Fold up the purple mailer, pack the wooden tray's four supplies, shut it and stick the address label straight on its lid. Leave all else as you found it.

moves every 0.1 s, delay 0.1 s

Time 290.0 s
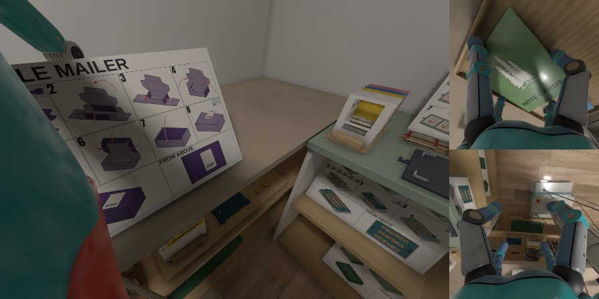C538 R587533233500600500400500501092t500447623i553500623m500552623r447500623e620488169 L387571383500600500587500549103t500558624i581500620m500442624r419500620e395466331 E546538

R500499499 L508450497499519500500
L509448496500520500500
L509448496500520500500
L509450496499520500500
L509450497499520500500
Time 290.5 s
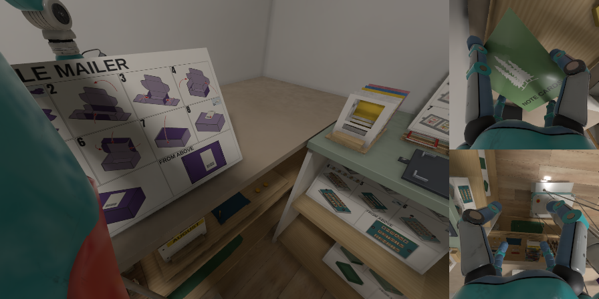C538 R587533233500600500400500501092t500447623i553500623m500552623r447500623e620488169 L392544381500600500599500514103t500558624i581500620m500442624r419500620e393445322 E546538

L509449497499520500500e495477481
L509450497499520499500
L509450496500520499500
L511450495500520500500
L516451494499520500500
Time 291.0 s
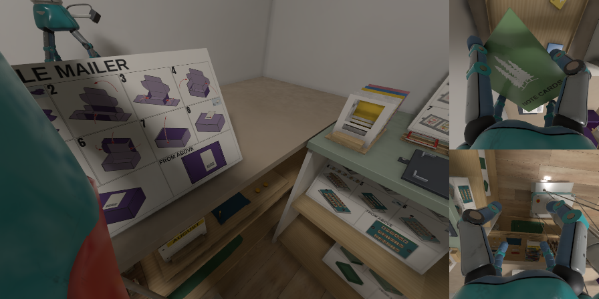C538 R587533233500600500400500501092t500447623i553500623m500552623r447500623e620488169 L396520380500600500598500480103t500558624i581500620m500442624r419500620e391435314 E546538

L525458492499520499500
L533465490500520499500
L540476488500520500500
L545484486499520500500
L547491485499520500500
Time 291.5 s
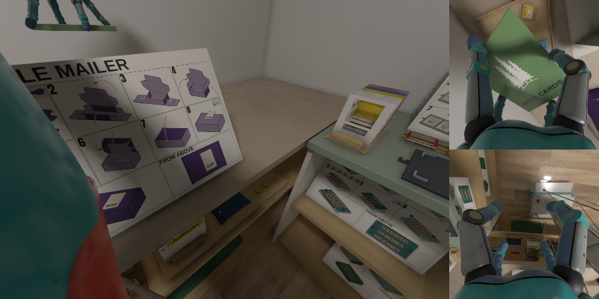C538 R587533233500600500400500501092t500447623i553500623m500552623r447500623e620488169 L411500375500600501583501445103t500558624i581500620m500442624r419500620e390429307 E546538

L549494485500520500500
L549495485500520499500
L549495484499520499500
L548496484499521499500
L548496484500521500500
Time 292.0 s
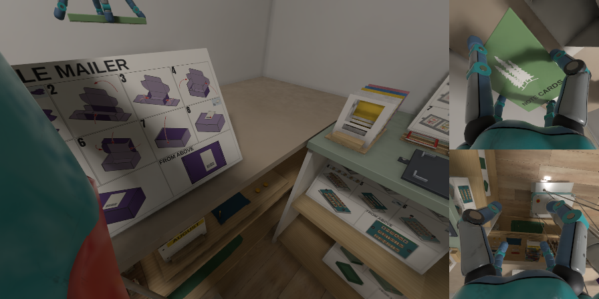C538 R587533233500600500400500501092t500447623i553500623m500552623r447500623e620488169 L437497367500600500557500418103t500558624i581500620m500442624r419500620e391431311 E546538

L549495484500520500500
L549495485499520500500
L548495485499520499500
L548496484500520499500
L549495483500520500500e531533536
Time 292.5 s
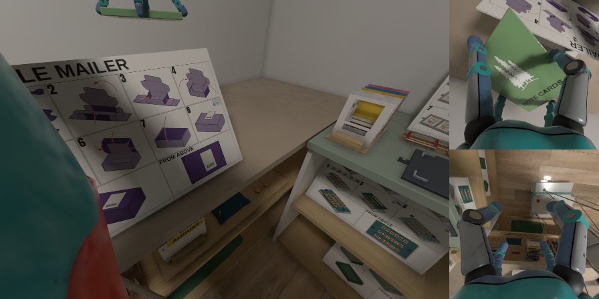C538 R587533233500600500400500501092t500447623i553500623m500552623r447500623e620488169 L462495359500600500522500403103t500558624i581500620m500442624r419500620e397444326 E546538

L549495483500521500500
L548495484500521500500
L546495485499520500500
L532496489499513500500e531507514
L512498495500505500500e511499504
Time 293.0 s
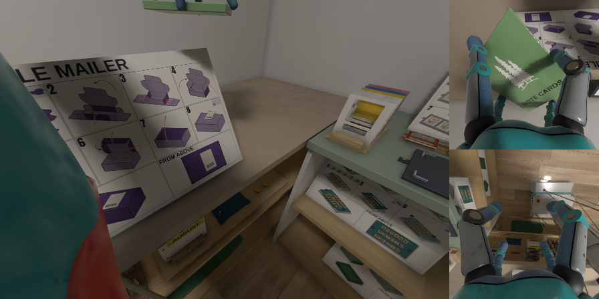C538 R587533233500600500400500501092t500447623i553500623m500552623r447500623e620488169 L488493351500600500484500401103t500558624i581500620m500442624r419500620e419459344 E546538

L500498498
hold
hold
B496500504
B489500512
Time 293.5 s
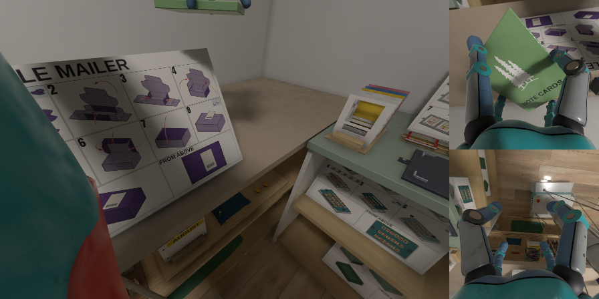C538 R587533233500600500400500501092t500447623i553500623m500552623r447500623e620488169 L491493349500600500480500402103t500558624i581500620m500442624r419500620e422459345 E546538

B480500523
L496497497 B470500534
L497497498 B461500546
R498498500 B453500558
L497498499 B447501567
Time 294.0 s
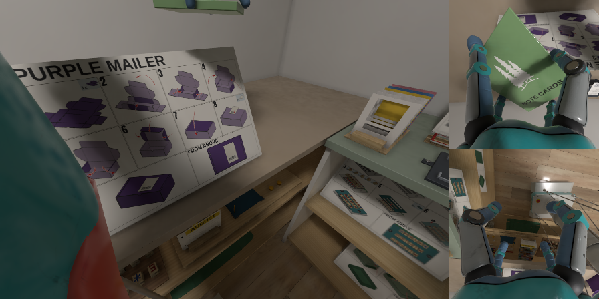C538 R586533233500600500400500501092t500447623i553500623m500552623r447500623e620488169 L491493349500600500480500402103t500558624i581500620m500442624r419500620e421459344 E546538

B441501578
B436500590
B432500600
R499499499 L498498498 B431501602
R500499500 L499498499500499500500 B431502605
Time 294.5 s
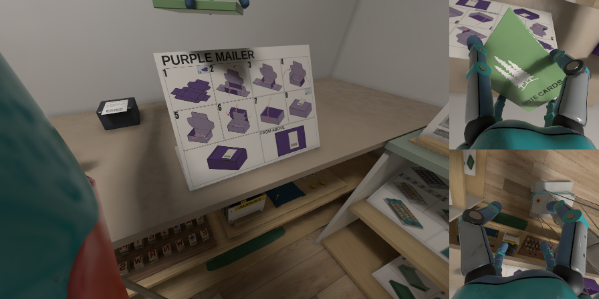C538 R586533233500600500400500501092t500447623i553500623m500552623r447500623e620489169 L491493350500600500480500402103t500558624i581500620m500442624r419500620e421459345 E546538

R501499500500499500500 B433502607
R500499500 B436502605
B439503602
B445504596
B450505590
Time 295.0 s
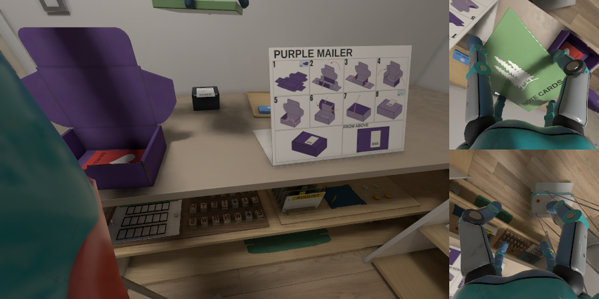C538 R586533233500600500400500500092t500447623i553500623m500552623r447500623e621489170 L491492350500600500481500402103t500558624i582500620m500442624r418500620e421459345 E546538

B456505582
R501499499 L502499500 B464506573
B473507561
B481507551
B490508539
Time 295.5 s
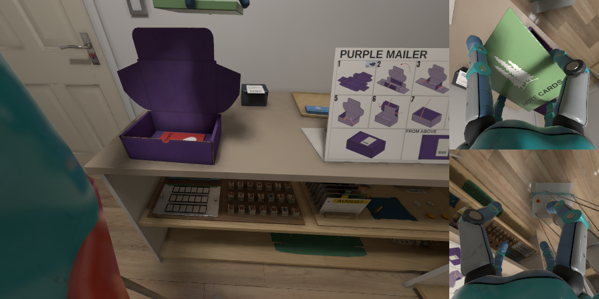C538 R586533233500600500400500500092t500447623i553500623m500552623r447500623e621489170 L491492350500600500481500402103t500558624i582500620m500442624r418500620e422459345 E546538

R501499500500501500500 L501499500
R501499499 L502499500500501500500
L503499500
hold
hold
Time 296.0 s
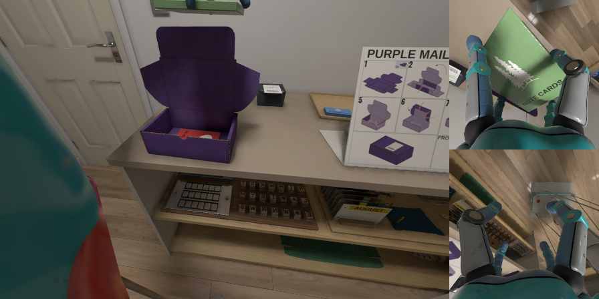C538 R586533233500600500400500501092t500447623i553500623m500552623r447500623e620488169 L491493350500600500480500402103t500558624i582500620m500442624r418500620e421459345 E546538

R500499499 L499498499
hold
hold
hold
L485512497 B500500500
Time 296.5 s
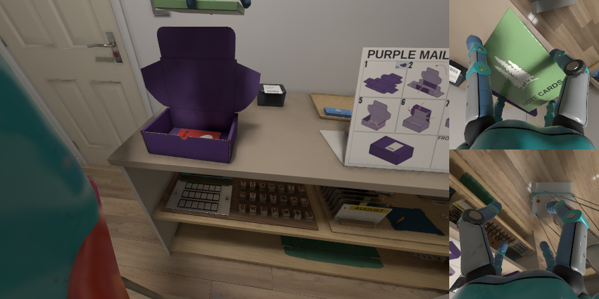C538 R587533233500600500400500501092t500447623i553500623m500552623r447500623e620488169 L491493350500600500480500402103t500558624i582500620m500442624r418500620e422459345 E546538

L474526495
L474537498
L482542501
L489545503
L492546504
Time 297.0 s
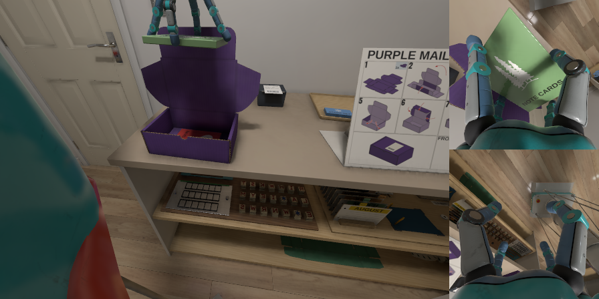C538 R587533233500600500400500501092t500447623i553500623m500552623r447500623e620488169 L482510349500600500480500402103t500558624i582500619m500442624r418500619e410461340 E546538

L492547505
L492546505
L492546505501499500500
L493545505
L496542509
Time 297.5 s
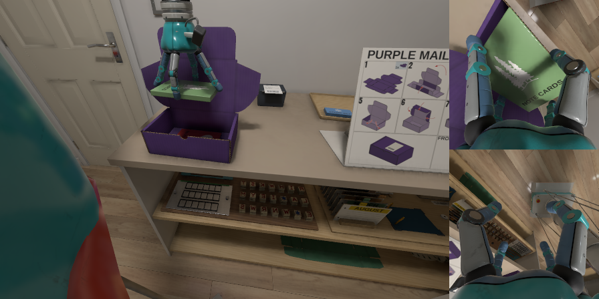C538 R587533233500600500400500501092t500447623i553500623m500552623r447500623e620488169 L479533352500600500481500402103t500558624i582500619m500442624r418500619e408467339 E546538

L500537514
L502535513
L501536508500501500500
L500535503
L499532501
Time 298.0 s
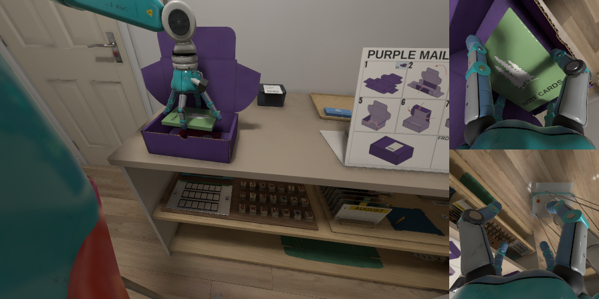C538 R587533233500600500400500501092t500447623i553500623m500552623r447500623e620488169 L478555357500600499481499402103t500558624i582500619m500442624r418500619e411479341 E546538

L499529500501500500500
L499525499
L500517499
L499511499t500480500i502500499m500528499r498500499
L499505500t500493501i501500500m500509501r499500500
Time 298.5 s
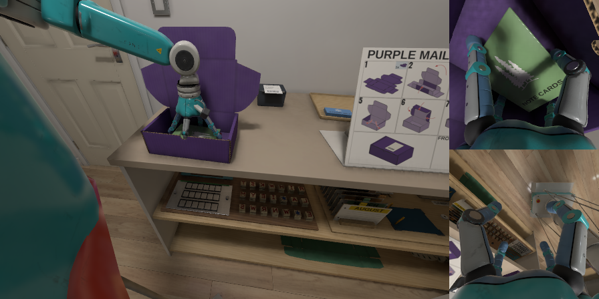C538 R587533233500600500400500501092t500447623i553500623m500552623r447500623e620488169 L479570358500600500481500402103t500558624i582500619m500443624r418500619e413488340 E546538

Lt500501500m500499500
Lt500502500m500498500
Lt500502500i499500500m500498500r501500500
Li499500501r501500501
Lt500501500i501500500r499500500
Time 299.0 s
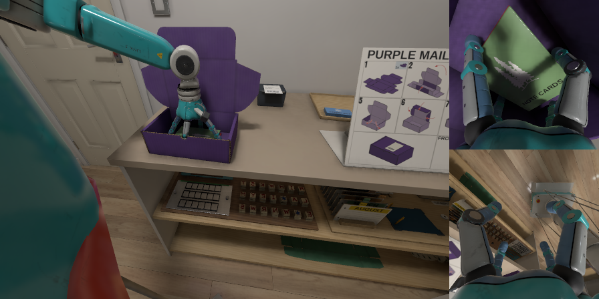C538 R587533233500600500400500501092t500447623i553500623m500552623r447500623e620488169 L478572358500600500481500402109t500562624i582500619m500439624r418500619e414489340 E546538

Li500500501r500500501
Li501500499r499500499
Lr499500499
Li501500499r499500499
L500496500i512500491m500502499r488500491
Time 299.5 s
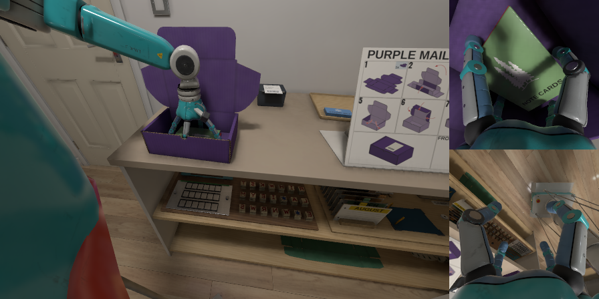C538 R587533233500600500400500501092t500447623i553500623m500552623r447500623e620488169 L478572358500600500481500402111t500563624i583500619m500439624r418500619e414489340 E546538

L500482500t500493499i513500490r487500490
L500467500m500503499
L500459499t500498501m500506501
L500458498t500492502i499500501m500522500r501500501
L499459495t500504500i501500499m500502500r499500499
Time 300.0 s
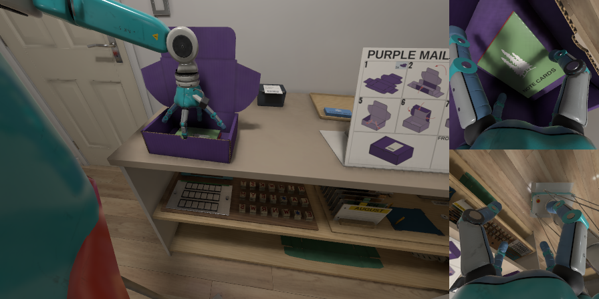C538 R587533233500600500400500501092t500447623i553500623m500552623r447500623e620488169 L479560358500600500480500402101t500557623i595500609m500442623r405500609e412483341 E546538

L498459492t500500499i501500499
L497460487t500501498
L498461485t500497499m500505499
L501459488499499500500t500489500m500511500
L504456493t500486500m500512500
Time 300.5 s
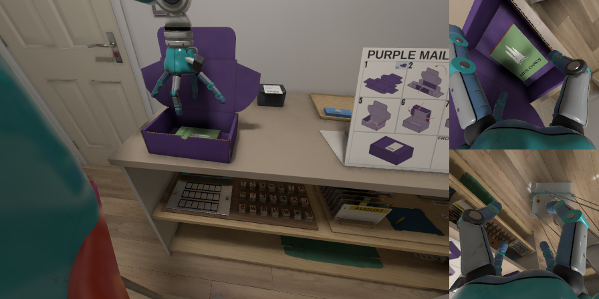C538 R587533233500600500400500501092t500447623i553500623m500552623r447500623e620488169 L478539353500600501480501402096t500555623i596500609m500447623r404500609e408470339 E546538

L506454495t500494500m500504500
L506454495t500490499i497500502m500513498r502500502
L507454495t500501500i501500500m500502500r499500500
L507454495t500499500i501500500m500506499e505484501
L508454496500500499500t500500501m500497501e508486502
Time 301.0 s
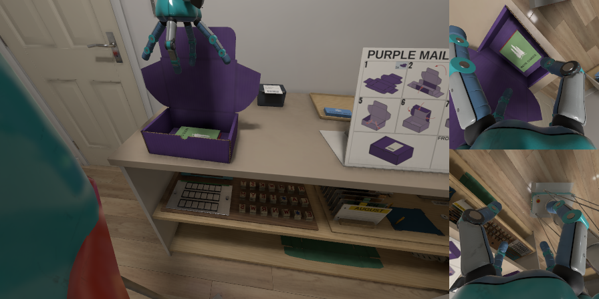C538 R587533233500600500400500501092t500447623i553500623m500552623r447500623e620488169 L480515350500600500481500402067t500542623i595500609m500462622r404500609e408462339 E546538

L511455497t500498500
L518461500
L524467502i501500499m500498500
L517480502
L506492501
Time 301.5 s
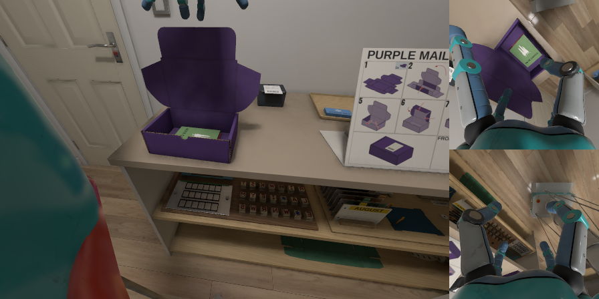C538 R587533233500600500400500501092t500447623i553500623m500552623r447500623e620488169 L488494349500600500481500402069t500541623i595500610m500459623r405500610e418459343 E546538

hold
L498499499500500500500
hold
B505500494
B513500484
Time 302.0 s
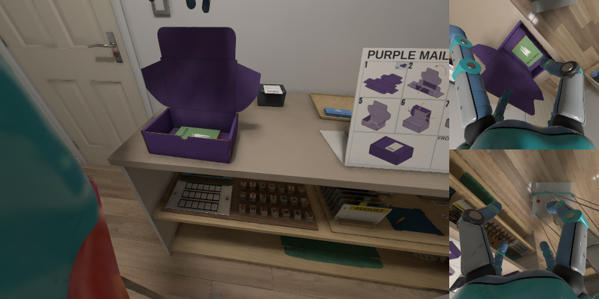C538 R587533233500600500400500501092t500447623i553500623m500552623r447500623e620488169 L490492349500600500481500402070t500541623i595500609m500458623r405500610e420459344 E546538

B521499470
R502500500 L503500501 B530499456
L503499500 B539497445
B546495436
L503500501 B552494431
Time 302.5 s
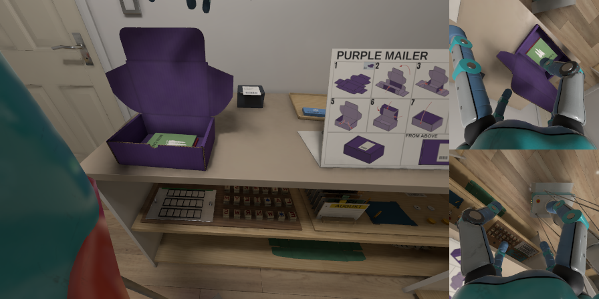C538 R587533232500600500400500501092t500447623i553500623m500552623r447500623e621489167 L490492349500600500481500402070t500541623i595500609m500458623r405500610e426459348 E546538

L501499500500501500500 B558492430
B561491433
B563490434
B564488439
B563487442
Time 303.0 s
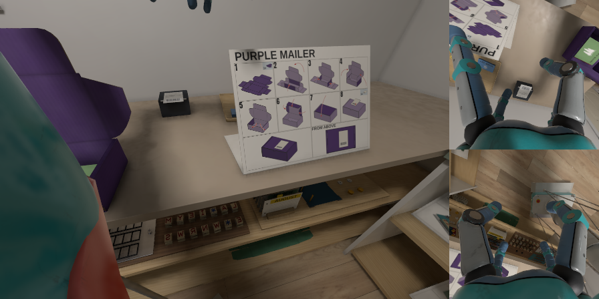C538 R587533232500600500400500501092t500447623i553500623m500552623r447500623e620488169 L490492349500600500480500402070t500541623i595500609m500458623r405500610e421459345 E546538

R500499499 L500499499 B560485446
B556483451
B550482458
B544481467
B536479477
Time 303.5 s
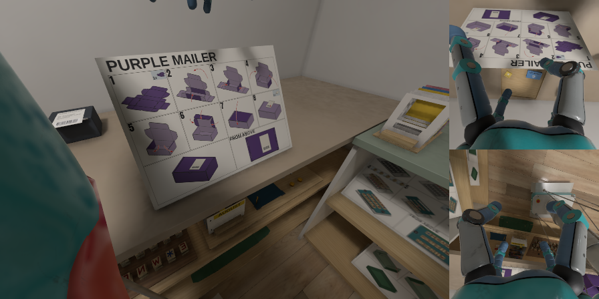C538 R587533232500600500400500501092t500447623i553500623m500552623r447500623e620488168 L490492349500600500480500402070t500541623i595500609m500458623r405500610e421459344 E546538

L498498498500499500500 B528478487
B519477497
R498498499 L497498498 B509476508
L496498498
hold
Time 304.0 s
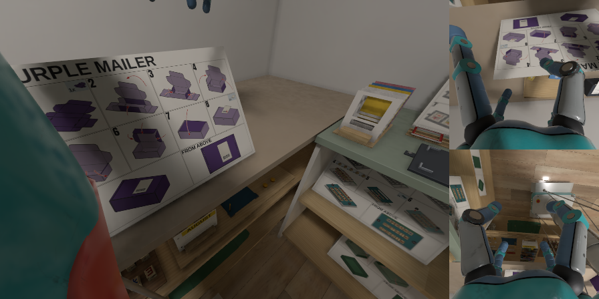C538 R587534232500600500400500501092t500447623i553500623m500552623r447500623e619488168 L490492349500600500481500402070t500541623i595500609m500458623r405500610e420459344 E546538

hold
hold
hold
hold
hold
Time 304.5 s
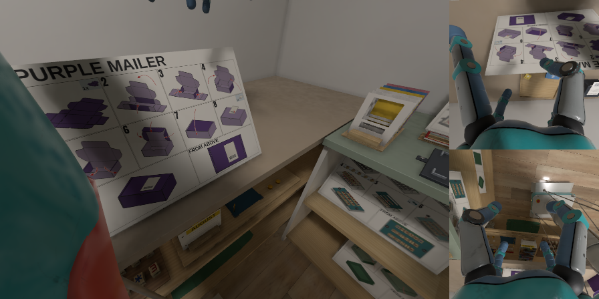C538 R587534233500600500400500501092t500447623i553500623m500552623r447500623e620488169 L490492349500600500481500402070t500541623i595500609m500458623r405500610e420459344 E546538

hold
hold
hold
L479501504500497500500 B500500500
L459503508500493500500
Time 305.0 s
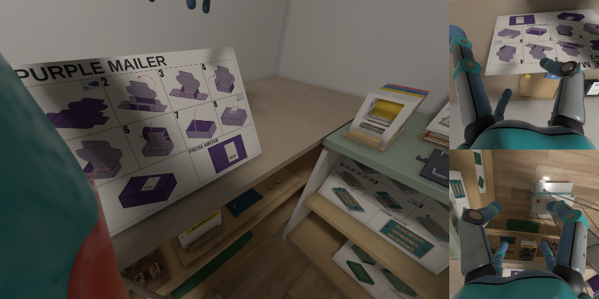C538 R587533233500600500400500501092t500447623i553500623m500552623r447500623e620488169 L489493349500600500481500402070t500541623i595500609m500458623r405500610e417458343 E546538

L450505511500492500500
L449504510501492500500
R499498497 L451503509501493499500
L452504511500492500500
L451504512500492500500
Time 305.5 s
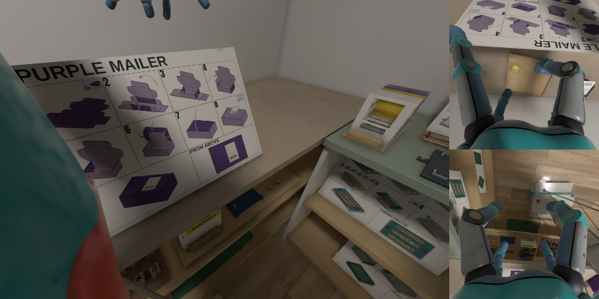C538 R587533232500600500400500501092t500447623i553500623m500552623r447500623e620488169 L466495355500600500494500400070t500541623i595500609m500458623r405500610e399446328 E546538

R499499500 L450504511500492500500
L450507509501492500500
R499499500 L452511509501492500500
L457520509500492500500
L462529508500492500500
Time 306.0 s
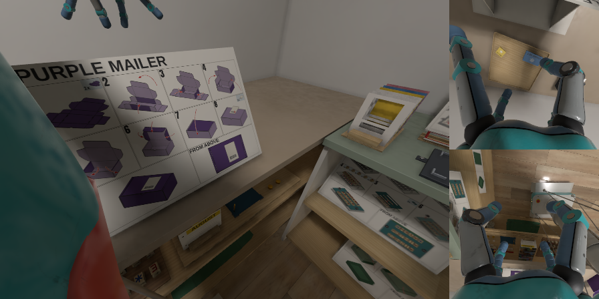C538 R587533233500600500400500501092t500447623i553500623m500552623r447500623e620489169 L441500361500600500509500400070t500541623i595500609m500458623r405500610e391430309 E546538

L472537506500492501500
L480543504500492501500
L488547502500492500500
L491548501501492500500
L492548501501493501500
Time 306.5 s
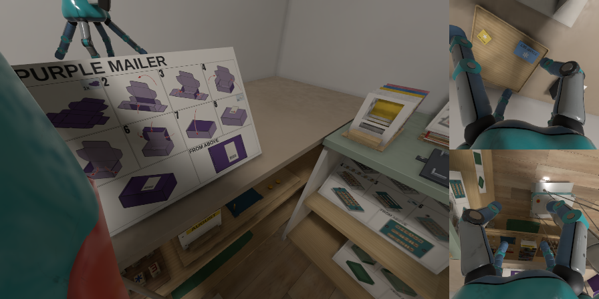C538 R587534233500600500400500501092t500447623i553500623m500552623r447500623e620489169 L427521364500600499524499403070t500541623i595500609m500458623r405500610e391431311 E546538

L493547501500493501500
L493548501500492500500
L493548501501492500500
L493548501501493500500
L493544501501493500500
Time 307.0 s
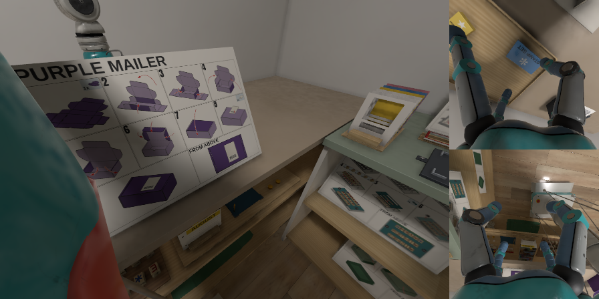C538 R587534233500600500400500501092t500447623i553500623m500552623r447500623e620488169 L424547364500600500538500407070t500541623i595500609m500458623r405500610e393443322 E546538

L495527501
L498508500
hold
L500498499500500500500
L499501500
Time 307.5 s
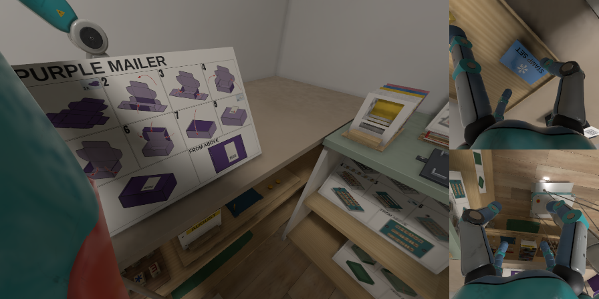C538 R587534233500600500400500501092t500447623i553500623m500552623r447500623e620489169 L422560365500600500544500410070t500541623i595500609m500458623r405500610e394451326 E546538

L498510500500499500500
L497520499
L497523499500499500500
L497522499
L498516499
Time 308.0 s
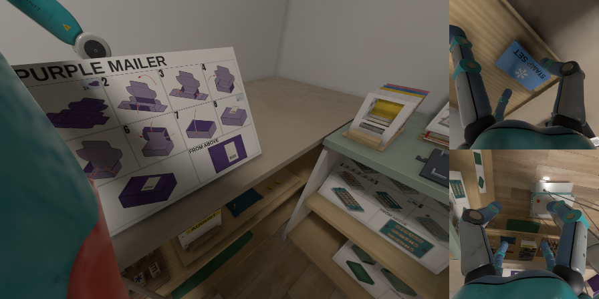C538 R587533233500600500400500501092t500447623i553500623m500552623r447500623e620488169 L421568364500600500545500411070t500541623i595500609m500458623r405500610e395458329 E546538

L499511499
L500509500
L499508500
L499504500
hold
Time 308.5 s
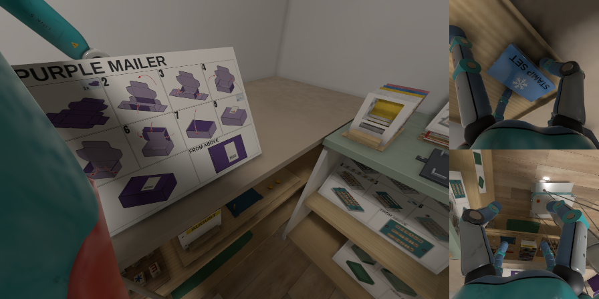C538 R587534233500600500400500501092t500447623i553500623m500552623r447500623e620488169 L421574364500600500545500411070t500542623i595500609m500459623r405500610e395461330 E546538

hold
Lt500496500i501500499m500504500
Lt500488500m500511500
hold
L499501500t500491498i500500499m500513497r500500499
Lt500483494i498500502m500524491r502500502
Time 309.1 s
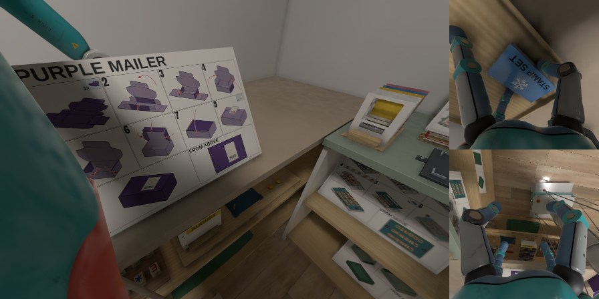C538 R587534233500600500400500501092t500447623i553500623m500552623r447500623e620489169 L421574364501600500545500411056t500535623i595500610m500465623r405500610e395461330 E546538

Lt500477491i495500504m500533485r505500504
Li495500504m500530487r506500504
Lt500476491i495500504m500530487r506500504
Li495500504r506500504
Lr506500504
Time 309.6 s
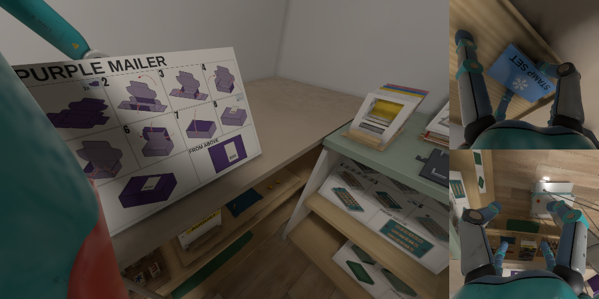C538 R587534233500600500400500501092t500447623i553500623m500552623r447500623e620489169 L421574364501600500545499411052t500534622i588500615m500469622r413500615e395462330 E546538

Lr506500503
L499500500r506500503
L499496500
L499492500r506500503
L500488501
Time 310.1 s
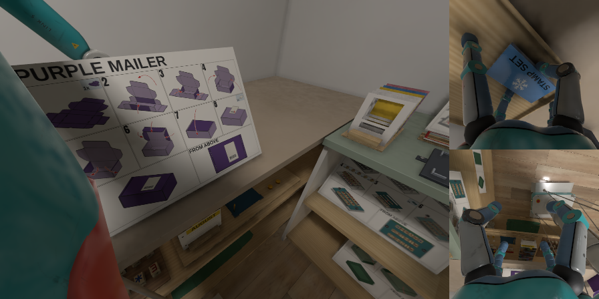C538 R587534233500600500400500501092t500447623i553500623m500552623r447500623e620489169 L421574364500600500545500411052t500533622i585500617m500468622r418500618e395461330 E546538

L501485500m500531486r505500503
L503471499500503500500
L505457499500506500500
L506449498500507500500
L506448498500507500500
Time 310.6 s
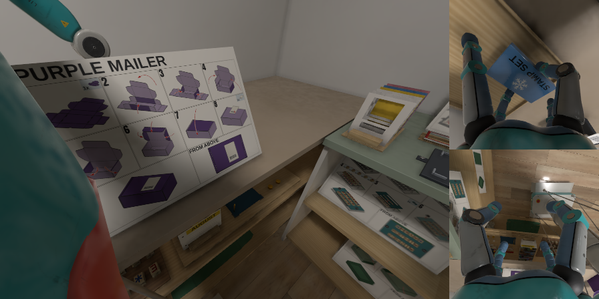C538 R587533233500600500400500501092t500447623i553500623m500552623r447500623e620488169 L422559364500600500540500408052t500533622i585500617m500468622r424500622e394448325 E546538

L506449498499507500500
L506449498499507500500e495475480
L506449498500507499500
L506449498500507499500
L506450498499507500500
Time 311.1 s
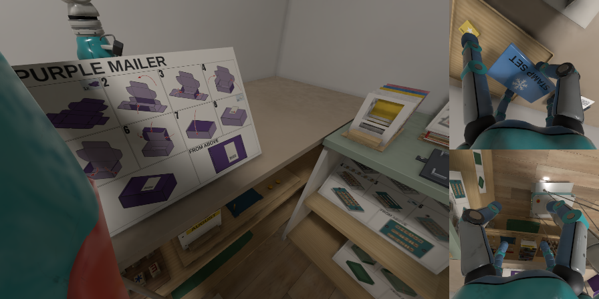C538 R587534233500600500400500501092t500447623i553500623m500552623r447500623e620489169 L425535364500600501528501404052t500533622i585500617m500468622r424500622e392436316 E546538

L508450499499507500500
L511451498500507500500
L516453497500507500500
L526459494500508499500
L534467493499508499500
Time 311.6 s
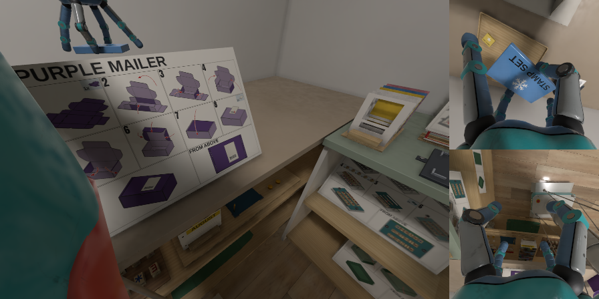C538 R587534233500600500400500501092t500447623i553500623m500552623r447500623e620489169 L430509362500600500515500401052t500533622i585500617m500468622r424500622e391429307 E546538

L542477491499507500500
L547485490500507500500
L549491489500507500500
L549493489500507500500
L549494490499507500500
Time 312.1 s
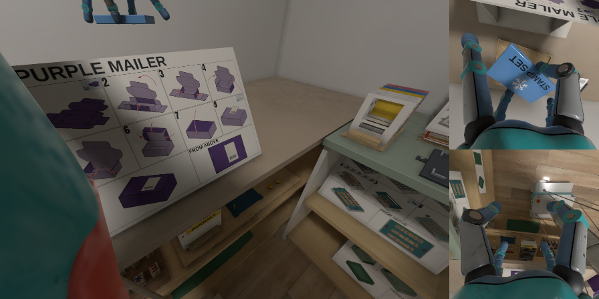C538 R587534233500600500400500501092t500447623i553500623m500552623r447500623e620489169 L452497357500600500501500400052t500533622i585500617m500468622r424500622e393435316 E546538

L550493490499508500500
L549493489500508500500e534542542
L549494489500507500500e541533536
L549493488500507500500
L546494489500507500500
